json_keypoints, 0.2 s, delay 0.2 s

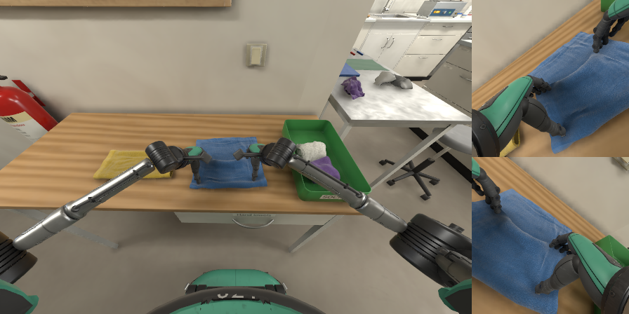R 497 -60 840, 2 13 -99, 99 12 4, 91, tips 15 -8 124, 21 95 126, 4 100 125, -13 97 122, -27 94 107. L 484 128 840, 2 -14 -99, -99 10 -3, 90, tips 15 8 124, 21 -96 126, 4 -99 125, -13 -100 121, -28 -96 107. Base. Head 0 43. Camera 125 0 1317, 66 0 -75, 0 -100 0
{"right": {"points": [494.1, -76.0, 959.0, 441.9, -66.5, 837.9, 552.1, -53.2, 842.4], "thumb": [14.9, -8.3, 123.6], "index": [21.3, 95.1, 125.7], "middle": [3.9, 100.3, 125.1], "ring": [-12.5, 96.9, 121.8], "little": [-27.3, 93.9, 107.5]}, "left": {"points": [481.8, 144.1, 958.6, 429.5, 133.4, 837.9, 538.7, 122.3, 841.5], "thumb": [15.2, 7.5, 124.0], "index": [20.8, -95.5, 125.6], "middle": [4.1, -98.9, 124.9], "ring": [-12.8, -100.1, 120.8], "little": [-28.0, -96.1, 106.6]}, "base": [0.0, 0.0, 0.000], "head": [-0.001, 0.751]}

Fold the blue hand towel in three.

{"right": {"points": [498.9, -76.0, 957.6, 444.3, -66.8, 836.5, 559.2, -52.9, 841.1], "thumb": [15.0, -13.5, 122.5], "index": [21.3, 100.9, 125.6], "middle": [3.9, 104.3, 125.1], "ring": [-12.5, 101.3, 120.8], "little": [-27.7, 100.6, 104.7]}, "left": {"points": [487.0, 143.3, 956.3, 431.4, 133.4, 835.7, 546.3, 121.7, 839.0], "thumb": [14.3, 12.9, 123.0], "index": [20.9, -101.1, 125.6], "middle": [3.7, -105.8, 125.0], "ring": [-12.8, -104.9, 121.5], "little": [-28.0, -100.6, 104.1]}, "base": [0.0, 0.1, 0.000]}
